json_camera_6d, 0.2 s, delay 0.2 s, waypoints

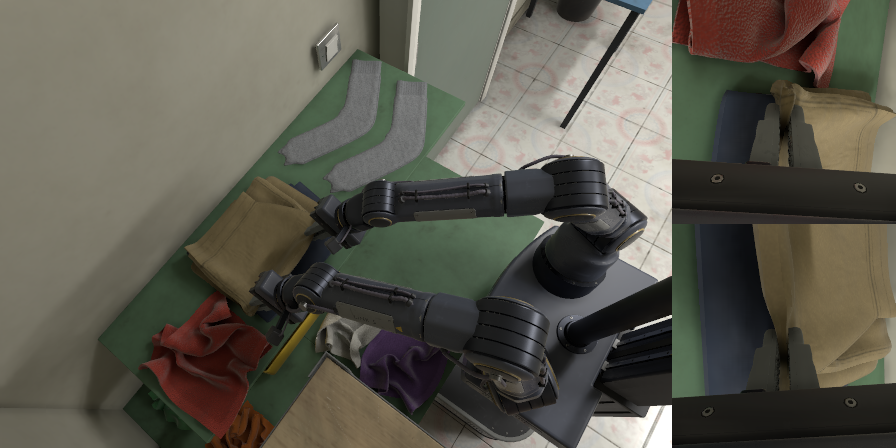R -51 21 975, -60 26 76, -69 -65 -33, 7. L -164 167 924, -60 25 76, -69 -65 -33, 7. Base. Camera 2070, -10 -39 -91
{"right": {"position": [-0.051, 0.021, 0.975], "rotation": [-0.404, 0.718, -0.567, -0.689, -0.647, -0.328], "gripper": 0.007}, "left": {"position": [-0.164, 0.167, 0.924], "rotation": [-0.408, 0.720, -0.562, -0.689, -0.646, -0.328], "gripper": 0.007}, "base": [0.000, 0.000, 0.000]}

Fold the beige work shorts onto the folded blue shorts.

{"right": {"position": [-0.043, 0.026, 0.978], "rotation": [-0.413, 0.711, -0.569, -0.705, -0.645, -0.295], "gripper": 0.006}, "left": {"position": [-0.155, 0.174, 0.927], "rotation": [-0.417, 0.714, -0.563, -0.706, -0.645, -0.294], "gripper": 0.004}, "base": [0.000, 0.000, 0.000]}
